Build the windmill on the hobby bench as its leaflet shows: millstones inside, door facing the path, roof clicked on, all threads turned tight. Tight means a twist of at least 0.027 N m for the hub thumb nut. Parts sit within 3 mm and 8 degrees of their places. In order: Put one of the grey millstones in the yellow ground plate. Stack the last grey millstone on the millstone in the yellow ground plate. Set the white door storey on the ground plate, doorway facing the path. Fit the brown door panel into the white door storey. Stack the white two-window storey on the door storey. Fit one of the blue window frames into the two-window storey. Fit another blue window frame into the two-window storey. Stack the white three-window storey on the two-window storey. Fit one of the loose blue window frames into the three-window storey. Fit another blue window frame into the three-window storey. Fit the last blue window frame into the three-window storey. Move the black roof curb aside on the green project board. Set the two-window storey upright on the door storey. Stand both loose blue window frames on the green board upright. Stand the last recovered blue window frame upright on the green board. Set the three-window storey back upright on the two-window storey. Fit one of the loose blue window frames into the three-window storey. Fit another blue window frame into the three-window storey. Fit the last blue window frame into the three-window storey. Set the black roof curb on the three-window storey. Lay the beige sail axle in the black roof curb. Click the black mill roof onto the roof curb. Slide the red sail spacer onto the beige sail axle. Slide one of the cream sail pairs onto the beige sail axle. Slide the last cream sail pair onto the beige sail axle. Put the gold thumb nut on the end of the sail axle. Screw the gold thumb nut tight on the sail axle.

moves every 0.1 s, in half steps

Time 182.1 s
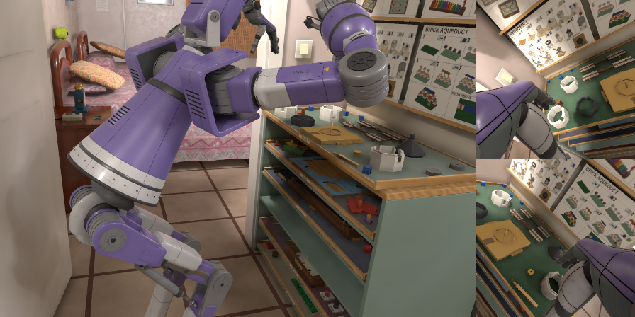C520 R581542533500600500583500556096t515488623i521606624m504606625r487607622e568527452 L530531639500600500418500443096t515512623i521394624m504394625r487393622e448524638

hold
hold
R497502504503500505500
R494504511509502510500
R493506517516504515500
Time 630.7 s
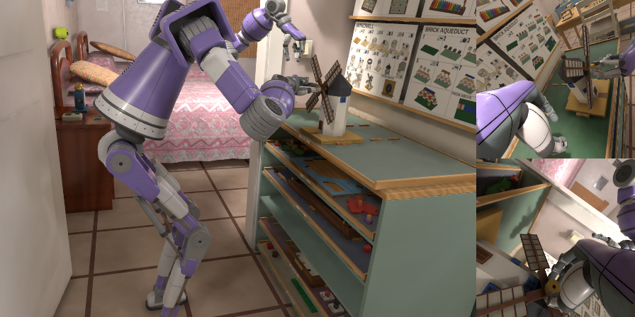C520 R576559603596503529471500596018t515530624i524563625m506563625r490543556e520564494 L560538656500600500412500547016t515475624i515431626m506457574r490460566e491539693

Re460550520
Rt501508498e460548524
Re459548526
R502500498e459548530
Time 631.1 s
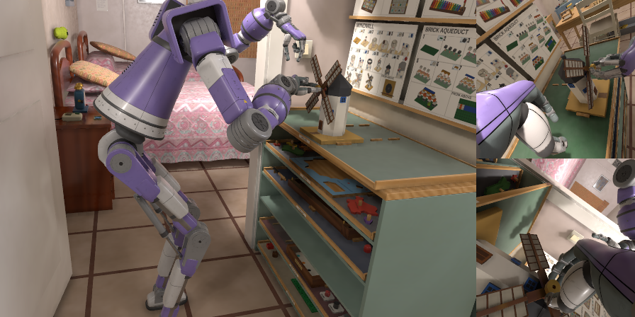C520 R576559603596503529471500596019t515529624i523563625m506563625r490543556e512573499 L560538656500600500412500547016t515475624i515431626m506457574r490460566e491539693

Re458546534
Re457544540
R500500500504500501500e454544543 L502498498t500502501i500499500
R500502500537500510500e436546542 L513486484500502498500t500503501i500498500
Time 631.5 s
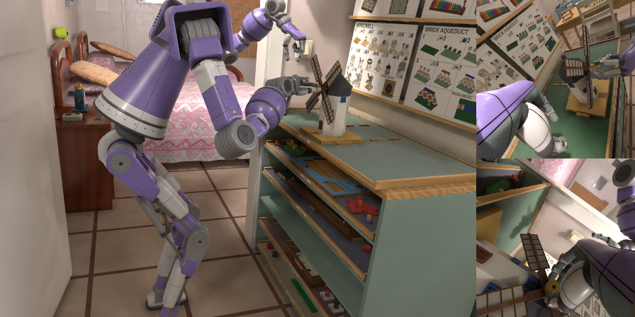C520 R576559603596503529471499596018t515529624i523563625m506562625r490543556e503582506 L560538656500600500412500547016t515475624i515431626m506457574r490460566e491539692

R500502500579500523500 L526468466t500503500
R500500498606502532500t501509498m500496498 L541454446500504498500
R500500498616500535500t501511497i499495499m500495498 L555448434500504500500
R500502498616500535500 L561452427500504500500
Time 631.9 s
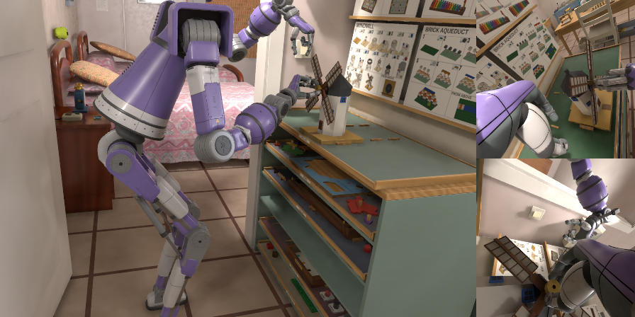C520 R576559602595502531478435573018t515530624i523563625m506562625r490543556e488591516 L568530646501600500413501550020t515478624i515429626m506456574r490460566e502532685

R500502500612500535500e462522569 L563458423500504498500
R500502500579500523500i499494498 L566468420500504498500
L569476416500504498500
R500500500508500501500 L569490414500504498500
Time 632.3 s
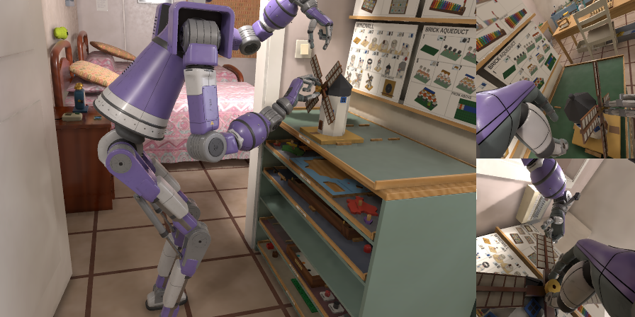C520 R576559602595500532491404527018t515530624i523563625m506563625r490543556e483594526 L582522630500600500415500552020t515478624i515429626m506456574r490460566e515523671

L567504416500504500500e534460439
L564522421e528470444
L556536432498502498500e523490447
L541550450498502498500
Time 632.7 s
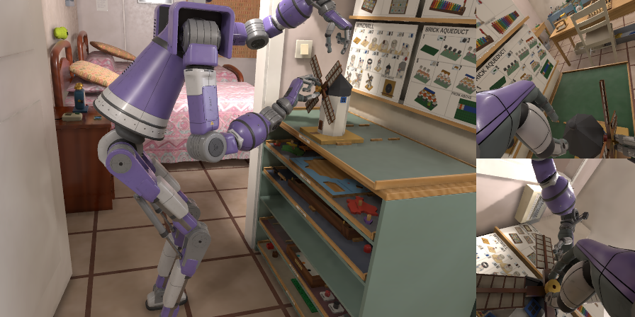C520 R576559602595500532491404527018t515530624i523563625m506563625r490543556e483594526 L594526613500600500416500554020t515478624i515429626m506456574r490460566e521517658

L523552473
R500502502 L510542491500502500500
hold
hold
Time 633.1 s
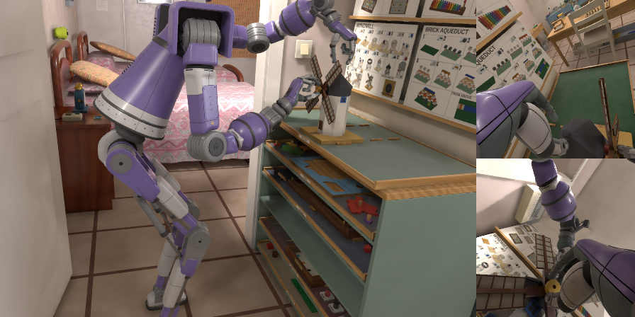C520 R576559602595500532491404527018t515530624i523563625m506563625r490543556e483593526 L597533609500600500417500555020t515478624i515429626m506456574r490460566e522521655

hold
R498500502546502516500 L500512500
R498500502592504531500 L500524500498498500500
R497500504615502537500e464508608 L500526502
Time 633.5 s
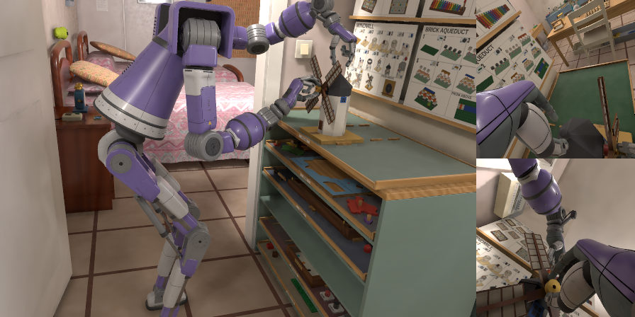C520 R576559602595500531501400496018t515530624i523563625m506563625r490543556e479595535 L597536609500600500416500555020t515478624i515429626m506456574r490460566e522523656

R498498502619502538500e499500581 L500522502
R500500498619502538500e529496556 L500522498
R502502498609500538500e544492542 L502520498
R502502502571500526500e532494526 L500514500
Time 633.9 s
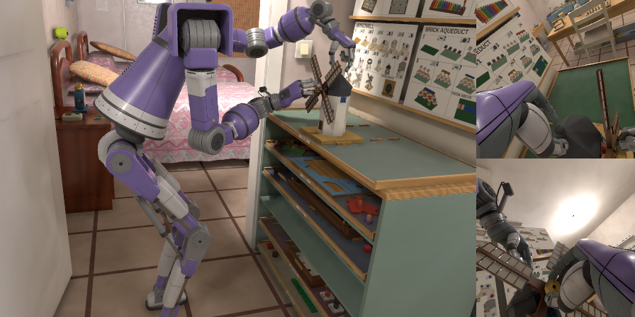C520 R576559602595499531524439424018t515530624i523563625m506563625r490543556e483594548 L597540609500600499416500555020t515478624i515429626m506456574r490460566e521526657

R500502502527502510500
hold
hold
Rt500508498i500495499m500496498
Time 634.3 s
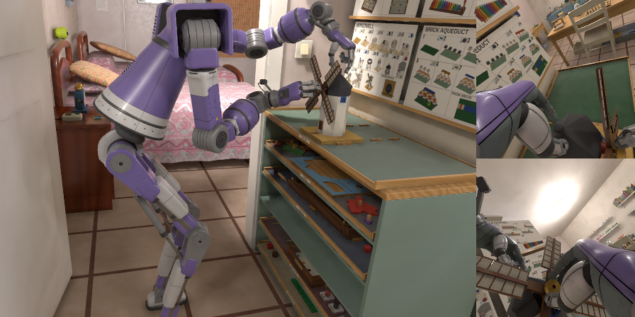C520 R576559602595499530526450417018t515530624i523564625m506563625r490543556e484594549 L597541609500600499416500555020t515478624i515429626m506456574r490460566e521526657

Re487500508
R500500500t500507498i499496499e470500519
R500500500500498500500t500505499i499497499m500497499e468500521 Lt500496500i500505500
Rt500501500i500499500m500499500e484500510 L500500500502502500500t500495500i500506500
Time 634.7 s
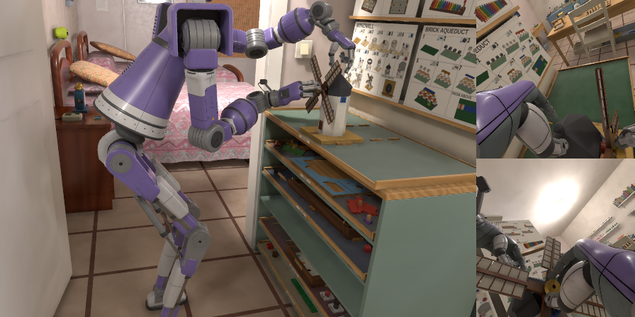C520 R576559602595500530526450418019t515530624i524564625m506563625r490543556e480594552 L597541609500600499416500555019t515478624i515430626m506456574r490460566e521526657

R500500500490500496500t500499500i500501500m500501500e511502486 L500500498t500495500i500506500
R496500499450502484500t500499500i500501500m500501500e536504441 Lt500496500i500507500
R492498499410504471500t500498500i500502500m500502500 Lt500496500i501507500
R492498497388502463500t500498500i500502500m500503500 Lt500496500i501507500
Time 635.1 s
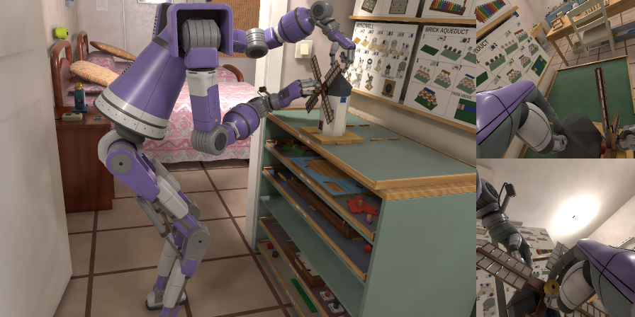C520 R575559602596500529519424438022t515528624i524565625m506565625r490543556e485594543 L597541609500600500417500555009t515472624i515438626m506457574r490460566e521526657

R494500499385500463500t500496500i500504500m500505500e540488381 L498500500t500496500i501507500
R496500499385500463500m500503500 Lt500496500i500502499
R498500500385500463500m500503500r500499503 Lt500496500
R500500500384500465500r500499505e524470405 Lt500497499i501507498
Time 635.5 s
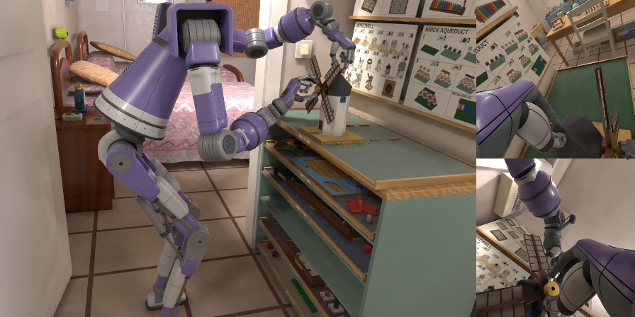C520 R574559602596499529494402517030t515524624i524569625m506569625r490543557e491591520 L597541609500600500417500555005t515468625i516440626m506456574r490460566e521526657

R500500500388500465500r500499505 Lt501494498i502513497m500500497r500500498
R500498500400498469500r500499505 Lt501491497i503517495r500500497
R498496502415498472500r500499505 Lt501489496i502514495m500500497
R495496503415498472500r500499504e442532571 Li502512496m500500497r500500497
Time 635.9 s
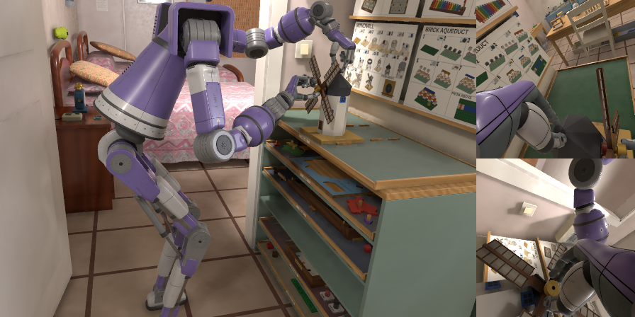C520 R574559602596499529476441577031t515524624i524569625m506570625r490541563e487590515 L597541609500600500417500555004t515469624i516444626m506456571r490460563e521526657

R498500502404500470500 L500502502m500500497r500500497
R502506498390502468500r500499501 L500504500t501488497m500500497
R503504496386502467500e568492517 L500506500m500500497r500500497
R503502496384502467500 L500506500500502500500
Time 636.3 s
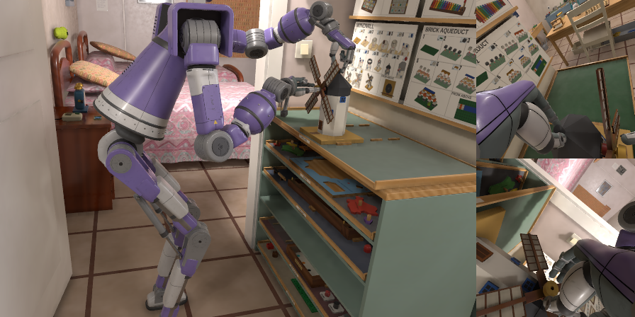C520 R574559603595498530471515594031t515524624i524569625m506570625r490540566e490592523 L597541609500600500417500555004t515469624i516444626m506456568r490460560e521526657

R502502498382502466500e611470516 L500506502m500500497r500499497
R502502500384502467500
R504500501384502465500e613452539 Lm500500497r500499498
R506502499386502465500e599450549
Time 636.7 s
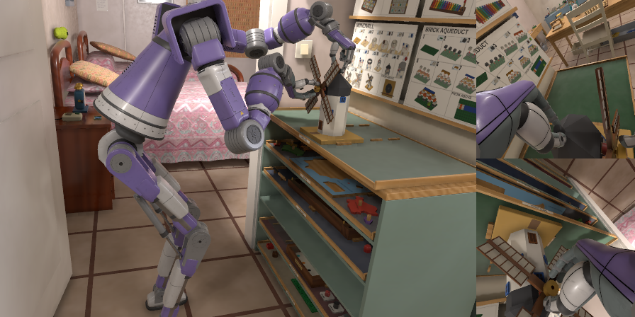C520 R574559602596498530486586549031t515524624i524569625m506570625r490540566e513584527 L597541609500600500417500556004t515469624i516443626m506456565r490459557e521526657

R508502501386502467500e586450559
R508500503399502471500e569452550 Lm500499498r500499499
R506500503440502484500
hold
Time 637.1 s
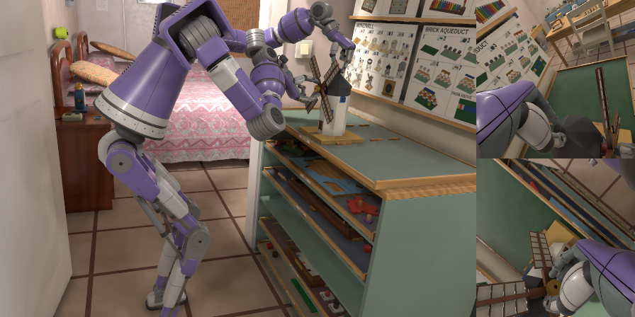C520 R576559602596499529506599485031t515524624i524569625m506570625r490540566e527575536 L597541609500600500417500556004t515469624i516443626m507455563r490458556e521526657

hold
hold
hold
R500502502500500500500
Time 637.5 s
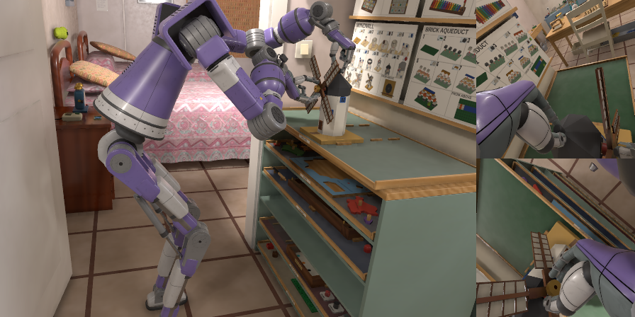C520 R576559602596499529506598484031t515524624i524569625m506570625r490540566e527575536 L597541609500600500417500556004t515469624i516443626m507455562r490457556e521526657

R500502502
hold
hold
hold
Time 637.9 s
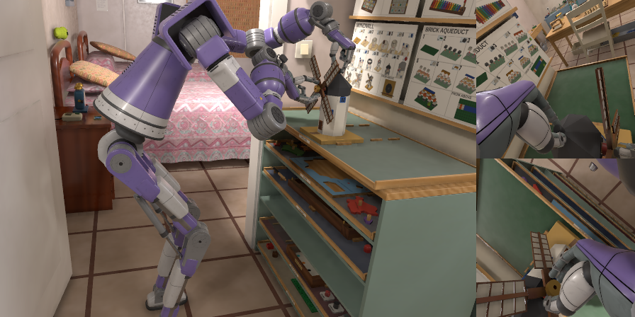C520 R576559603596499529506598484031t515524624i524569625m506570625r490540566e527575537 L597541609500600500417500556004t515469624i516443626m507455562r490457556e521526657

hold
R498500502t500504500i500496500m500496500
R498500502500502500500t500505500i500495500m500495500
Ri500495500m500495500
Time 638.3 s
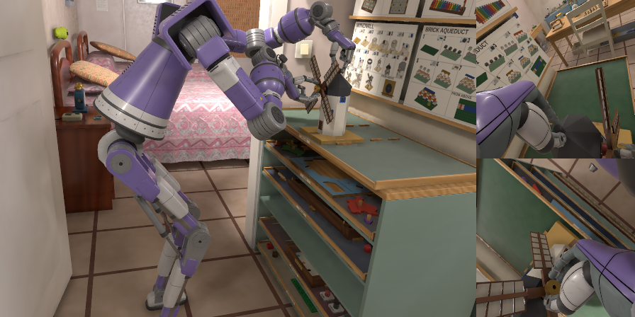C520 R575559603596499529506598484025t515527624i524567626m506567625r490540566e527575537 L597541609500600500417500556004t515469624i516443626m507455562r490457556e521526657

R500500500t500504500i500494500m500495500
Rt500499500i500495500m500495500
R500500500508500503500i500494500m500495500
R500500500546500514500t500504499i500499499m500499499
